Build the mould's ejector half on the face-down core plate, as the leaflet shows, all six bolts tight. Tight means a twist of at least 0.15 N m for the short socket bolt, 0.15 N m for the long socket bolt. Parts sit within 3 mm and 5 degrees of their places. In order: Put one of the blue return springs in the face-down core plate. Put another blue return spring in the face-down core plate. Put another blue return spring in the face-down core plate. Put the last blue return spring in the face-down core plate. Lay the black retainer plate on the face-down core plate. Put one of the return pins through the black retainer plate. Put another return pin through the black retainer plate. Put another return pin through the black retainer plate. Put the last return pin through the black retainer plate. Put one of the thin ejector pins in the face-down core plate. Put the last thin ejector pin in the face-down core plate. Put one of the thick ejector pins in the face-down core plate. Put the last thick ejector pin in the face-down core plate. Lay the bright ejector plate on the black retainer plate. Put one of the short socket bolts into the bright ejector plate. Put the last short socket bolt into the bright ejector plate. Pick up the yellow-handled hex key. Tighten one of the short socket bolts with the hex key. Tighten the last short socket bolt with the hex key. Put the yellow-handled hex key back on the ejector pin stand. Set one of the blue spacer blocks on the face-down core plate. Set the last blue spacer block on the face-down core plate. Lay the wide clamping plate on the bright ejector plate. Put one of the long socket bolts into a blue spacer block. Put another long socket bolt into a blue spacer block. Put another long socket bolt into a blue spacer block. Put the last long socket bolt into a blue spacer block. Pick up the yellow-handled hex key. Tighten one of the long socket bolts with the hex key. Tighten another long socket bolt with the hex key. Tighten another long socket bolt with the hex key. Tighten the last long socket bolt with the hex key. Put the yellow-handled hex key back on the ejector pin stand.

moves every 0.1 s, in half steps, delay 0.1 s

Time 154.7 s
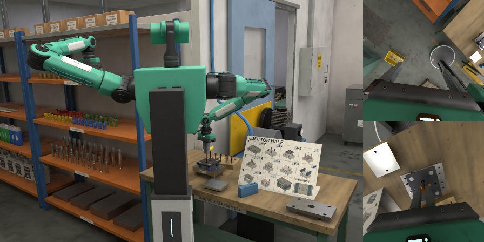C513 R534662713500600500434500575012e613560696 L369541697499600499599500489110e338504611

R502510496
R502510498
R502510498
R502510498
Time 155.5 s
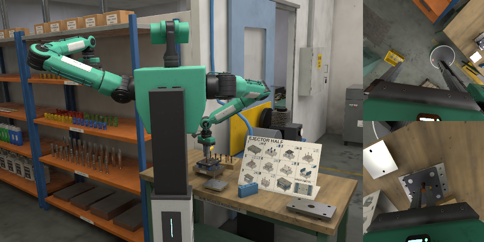C513 R534667713500600500434500575012e612563697 L369541697499600499599500489110e338504611

R502510498
R502510498
R502510498
R502510498
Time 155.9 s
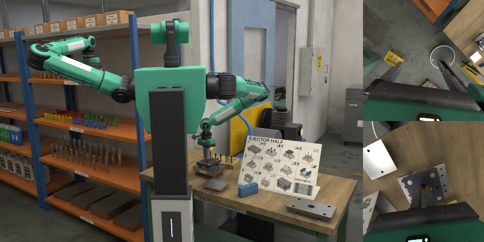C513 R534669713500600500434500575012e611565697 L369541697499600499599500489110e338504611

R502510498e493502505
R502510498
R502510498
R502510498
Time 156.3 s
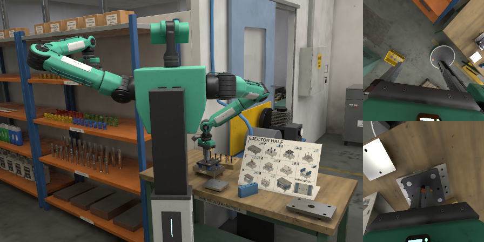C513 R534672713500600500434500575012e610565697 L369541697499600499599500489110e338504611

R502508500
R502508500
R500510498
R500508498
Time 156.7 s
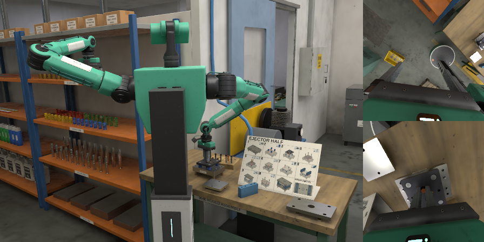C513 R534674713500600500434500575012e610567697 L369541697499600499599500489110e338504611

hold
hold
hold
R502500498500500502510
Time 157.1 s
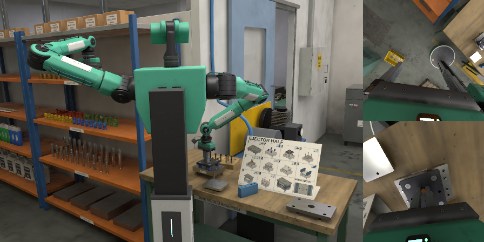C513 R534676713500600500434500575012e609568697 L369541697499600499599500489110e338504611

R502500498500500502509
hold
hold
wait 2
R502486498
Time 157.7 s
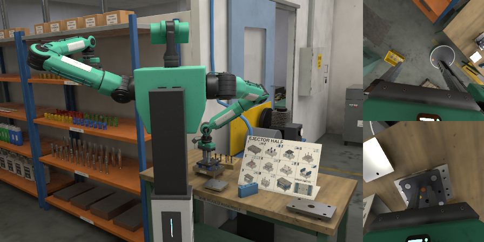C513 R534676713500600500434500575021e610568697 L369541697499600499599500489110e338504611

R504472502
R514462513
R527462525
R545478543
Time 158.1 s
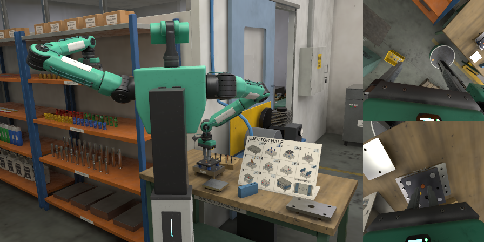C513 R535671714500600500434500575021e612565696 L369541697500600499599500489110e338504611

R559498562
R566508569
R571510572500500498500e507490495
R571508572e504494498
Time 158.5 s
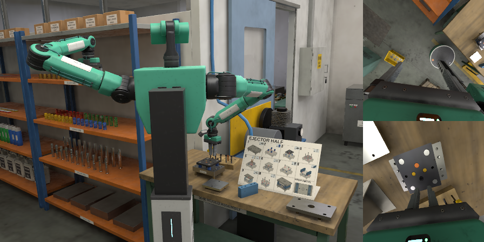C513 R547669726499600500434500575021e616561693 L369541697499600499599500489110e338504611

R569508573e506498495
R567508571e502504498
R564508567e496506502
R557506558
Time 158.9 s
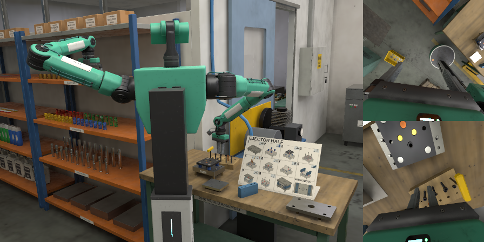C513 R562671742500600499434501575021e617560693 L369541697500600499599500489110e338504611

R550506551
R539512540
R530518529
R516518514
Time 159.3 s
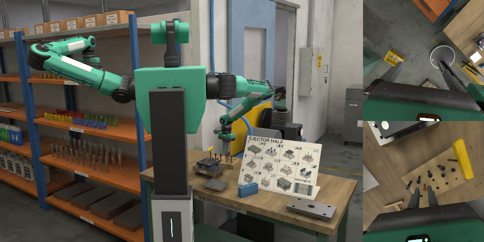C513 R573673754500600499434501575021e616562693 L369541697499600499599500489110e338504611

R507516505
R504512500
R502506500
hold
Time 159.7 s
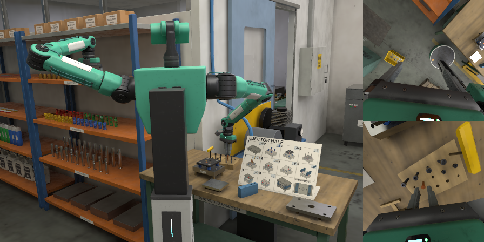C513 R575677756500600499434501575021e615565694 L369541697499600499599500489110e338504611

R502500498
hold
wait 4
R500508498
R500518498
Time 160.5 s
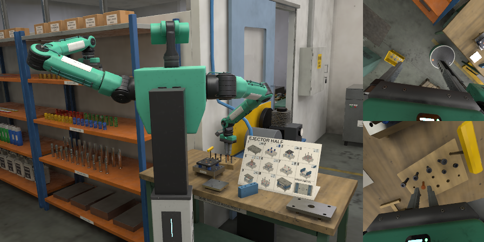C513 R575678756501600500434501575021e614566694 L369541697499600499599500489110e338504611

R502520496
R502516496
R502508498
hold
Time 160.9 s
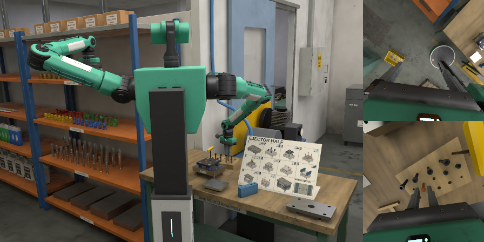C513 R575682756501600500434501575021e613568694 L369541697499600499599500489110e338504611

hold
R500498498500500500479
hold
hold
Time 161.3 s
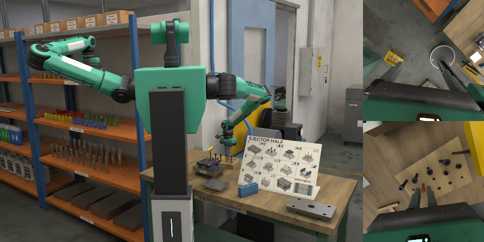C513 R575682756501600500434501575012e613568694 L369541697499600499599500489110e338504611

hold
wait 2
R502486498
R502472498
R502462498
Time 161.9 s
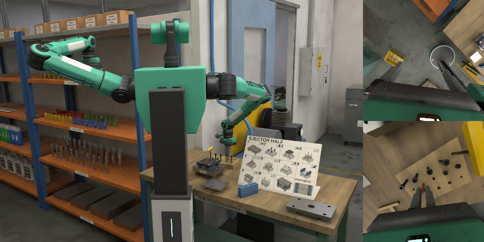C513 R575680756501600500434501575012e613568694 L369541697499600499599500489110e338504611

R502456496
R502442498
R499430494e515456494
R486428483
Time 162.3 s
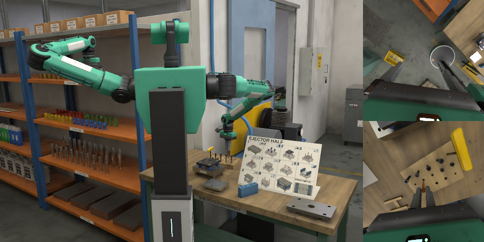C513 R575667756501600500434500575012e618559692 L369541697499600499599500489110e338504611

R474436469
R456456451
R444478436
R433490427
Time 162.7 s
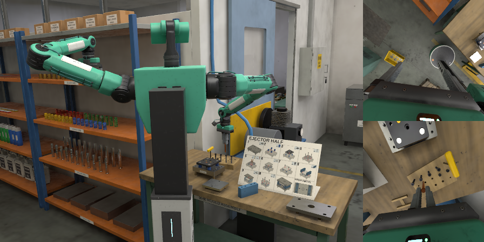C513 R568658748501600500434500575012e621553690 L369541697499600499599500489110e338504611

R431492425
R433490425e491496509
R437490429e489496511
R444492438e489500511
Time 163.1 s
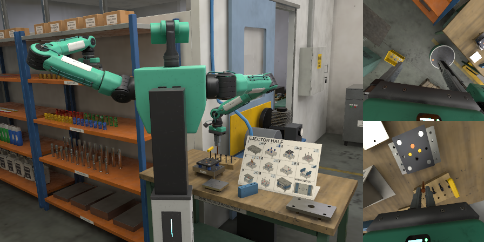C513 R553656733501600500434500575012e620552691 L369541697499600499599500489110e338504611

R451494445e485502514
R460502454
R470510465500500502500
R483514478
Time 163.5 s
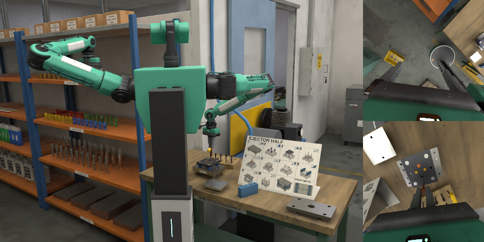C513 R543656722501600500434500575012e617552694 L369541697499600499599500489110e338504611

R495514491
R500512496
R502506498
R502502498
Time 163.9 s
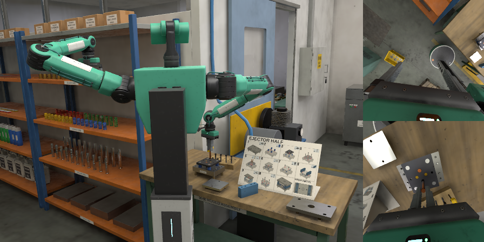C513 R541659720500600500434500575012e616555695 L369541697499600499599500489110e338504611

hold
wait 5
R502500498
R502504496
R504508496500500502500
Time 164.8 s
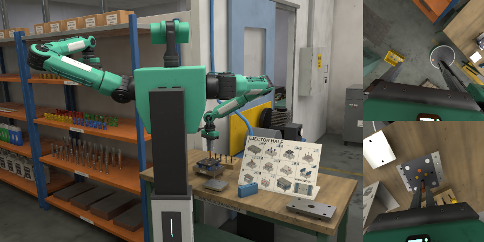C513 R541660720500600500434500575012e616555695 L369541697499600499599500489110e338504611

R504510498
R502510498
R500510496
R500510496
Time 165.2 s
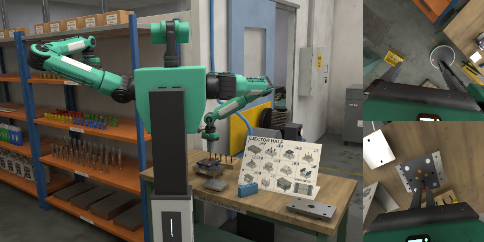C513 R541662720499600500434499575012e616557694 L369541697499600499599500489110e338504611

R502510498
R502508498
R502508498
R502510498
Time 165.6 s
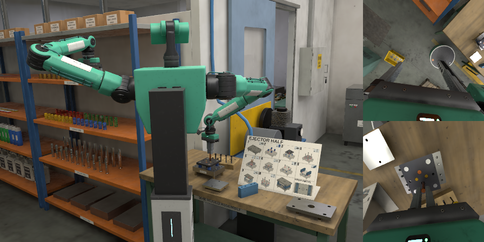C513 R541664720499600500434499575012e615558695 L369541697499600499599500489110e338504611

R502510498
R502508498
R502508498
R502510498
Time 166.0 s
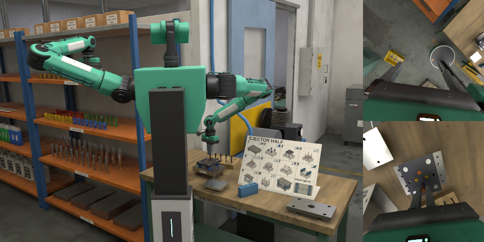C513 R541667720499600500434499575012e615560695 L369541697499600499599500489110e338504611

R502510498
R502510500
R502508500
R502508498
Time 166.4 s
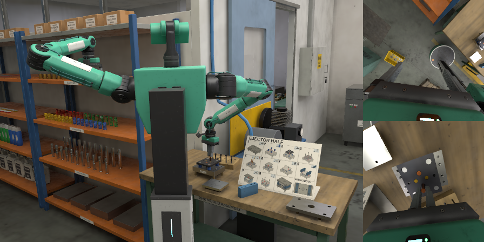C513 R541669720499600500434499575012e614561695 L369541697499600499599500489110e338504611

R502510498
R502510498
R502510498
R502508498
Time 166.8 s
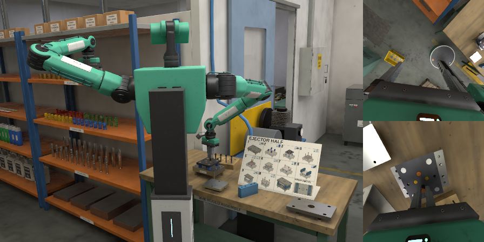C513 R541671720499600500434499575012e614563695 L369541697499600499599500489110e338504611

R502508498
R502508498
R502510498
R502510498
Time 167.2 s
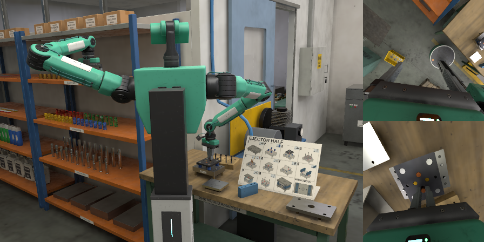C513 R541674720499600500434499575012e613564695 L369541697499600499599500489110e338504611

R502510498e491500507
R502506500e493502505
R500502500e496502502
hold
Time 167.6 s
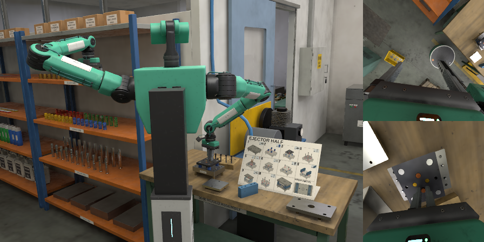C513 R541676720499600500434500575012e612565696 L369541697499600499599500489110e338504611

hold
R502500498500500500510
R502500498500500500509
hold
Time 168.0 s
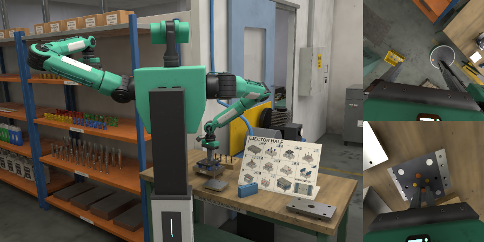C513 R541676720499600500434500575021e612565696 L369541697499600499599500489110e338504611

hold
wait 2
R502486498
R502474496
R502464486500510500500
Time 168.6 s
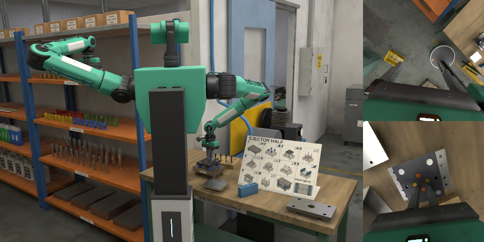C513 R541675720499600500434500575021e612564696 L369541697499600499599500489110e338504611

R503462471500520500540
R503476459500528500540
R502496451500534500540
R504506447500538500540
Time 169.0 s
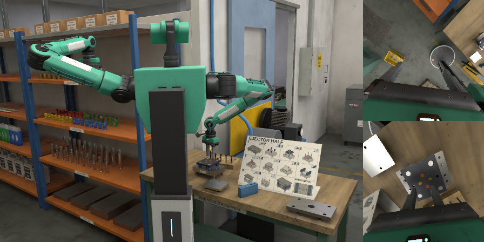C513 R541668715499600500444500583048e616562693 L369541697500600499599500489110e338504611

R502506449500538500540
R504506449500538500523
R502506449500536500500
R502506447500536500500e514520480
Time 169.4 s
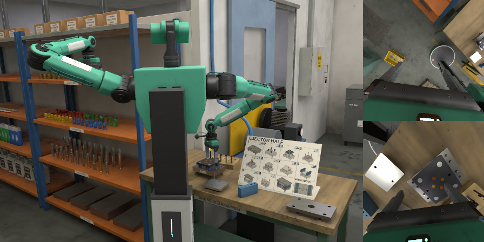C513 R541669704500600500470500595109e620567688 L369541697499600499599500489110e338504611

R502508447500536500500e512520481
R504508447500538500500
R504506449498538500500
R502506447498536500500
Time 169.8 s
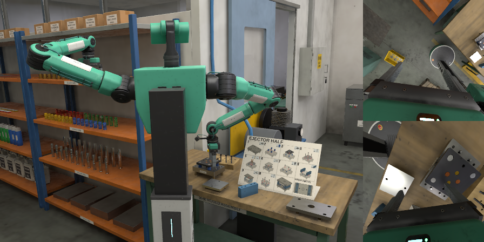C513 R542671693500600500498500600109e623572683 L369541697499600499599500489110e338504611

R502506449500536500500
R502506449500536500500
R504508449500538500500
R502508449500538500500e509526473
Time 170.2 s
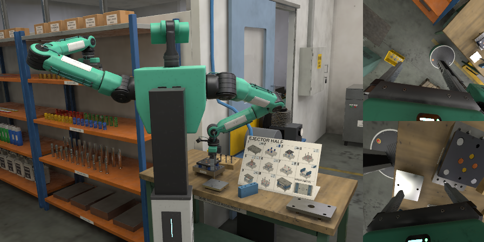C513 R542673682500600500526500597109e626578677 L369541697499600499599500489110e338504611

R502508449500536500500e507524475
R502516449500536500500
R502526451500534500500
R502546466500522500500
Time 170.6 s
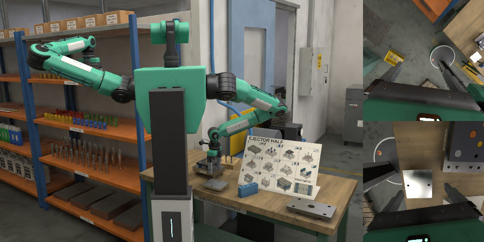C513 R542675672500600500552500586109e628584670 L369541697500600499599500489110e338504611

R502560484502510500500
R501550494500504500500
R500534498e490512503
R500518498e493506505
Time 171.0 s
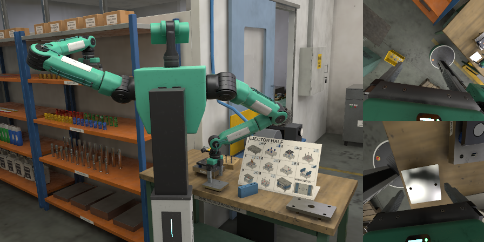C513 R543686667500600500561500579109e627592666 L369541697499600499599500489110e338504611

R500510498e496504502
Re500500502
hold
R502498500
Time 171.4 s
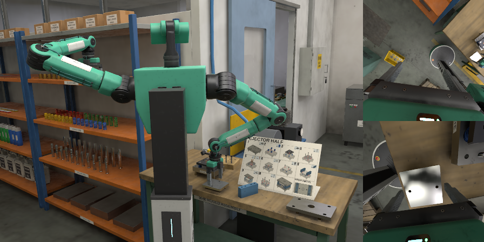C513 R542689667500600500561500579109e626593667 L369541697499600499599500489110e338504611

hold
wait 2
R504506496
R505514493
R505520493
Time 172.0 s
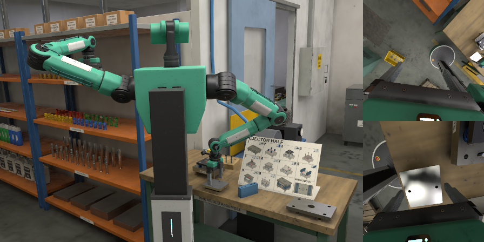C513 R543689667500600500561500579109e626593667 L369541697499600499599500489110e338504611

R502520496502500500500
R500516498
R502518500
hold
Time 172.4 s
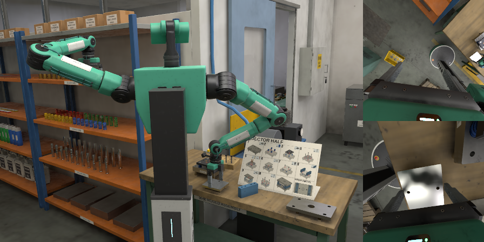C513 R543692666500600499561501579109e625594666 L369541697499600499599500489110e338504611

R504514502504500498460
R504514502506500495460
R504514502506500495460
R504514500506500497460
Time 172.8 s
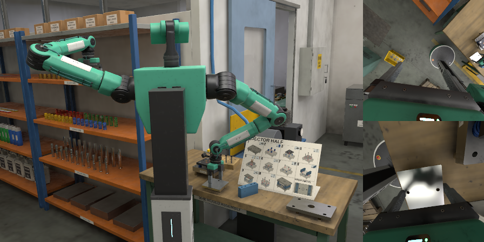C513 R543693666499600498561502580098e625594666 L369541697499600499599500489110e338504611

R504514500506500497490
R504514500506500495490
R504514500507500495490
hold
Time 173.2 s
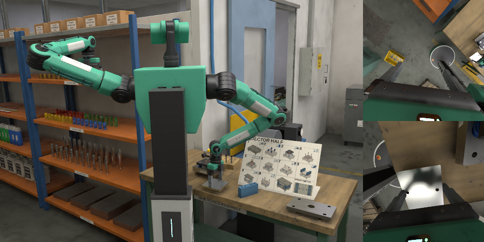C513 R543693666499600497561503580098e625594666 L369541697500600499599500489110e338504611

hold
hold
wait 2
R502500498500500500500
hold
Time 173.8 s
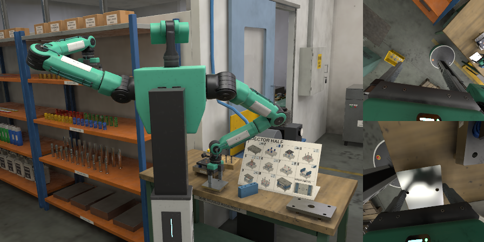C513 R543693666499600498560503580098e625594666 L369541697499600499599500489110e338504611

hold
hold
R500498498500500500500
R500500496500500500490
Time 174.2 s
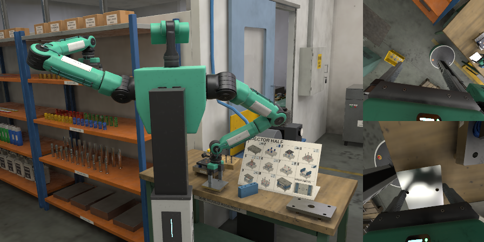C513 R543693666498600497560504580094e625593666 L369541697499600499599500489110e338504611

R502500498502500500490
R502500500502500500490
R502502498502500498490
R500502498502500498490
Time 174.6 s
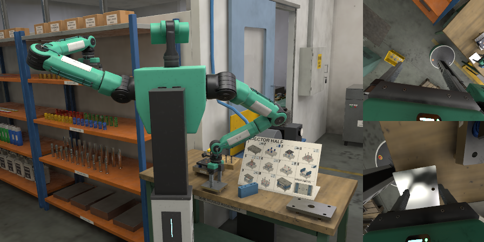C513 R543692666497600496560505580077e626593666 L369541697499600499599500489110e338504611

R500502496500500500490
R499502494500500502490
R500502496500500500540
R499502494500500500540
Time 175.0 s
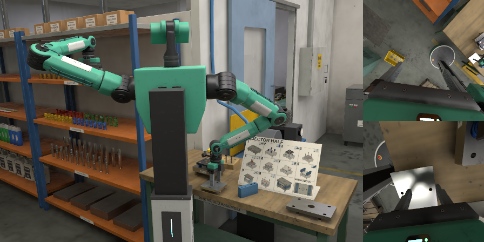C513 R543692667498600497561504580063e626593666 L369541697499600499599500489110e338504611

R499502494500500500540
R502502496500500500526
hold
hold
